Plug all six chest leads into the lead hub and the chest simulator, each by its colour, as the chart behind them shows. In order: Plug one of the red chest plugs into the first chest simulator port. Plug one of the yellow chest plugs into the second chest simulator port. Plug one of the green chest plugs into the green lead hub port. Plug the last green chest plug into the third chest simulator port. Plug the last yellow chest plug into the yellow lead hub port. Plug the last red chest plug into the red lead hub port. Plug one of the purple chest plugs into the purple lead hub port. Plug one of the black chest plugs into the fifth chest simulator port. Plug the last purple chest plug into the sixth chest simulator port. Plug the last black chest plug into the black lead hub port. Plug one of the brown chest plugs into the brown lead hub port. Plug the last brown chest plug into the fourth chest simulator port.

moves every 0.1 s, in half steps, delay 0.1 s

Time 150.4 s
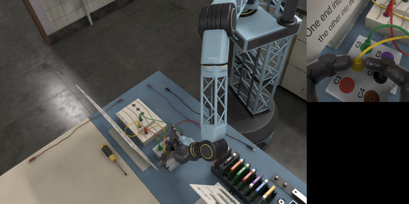C550 R478773406429562534544500590018t500478658i530622659m500520660r470624658e540646462

R521484491m500499500
R527478486
R525480488
R518488493
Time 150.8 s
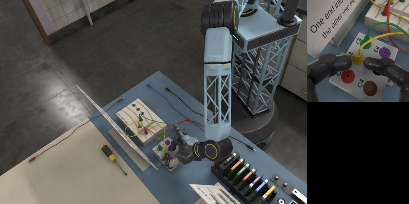C550 R483769404429562534544500590017t500478658i530622660m500519660r470624657e541645462

hold
hold
hold
R522478501492502497500
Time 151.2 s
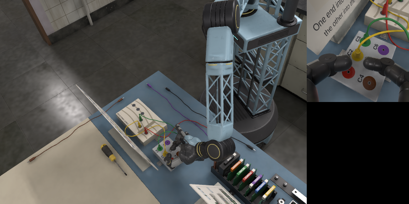C550 R484769403429562534544500590017t500478658i530622660m500519660r470624657e543644461

R544458499480504493500
R556444500471506492500
R554450505469506488500
R551460507467506486500
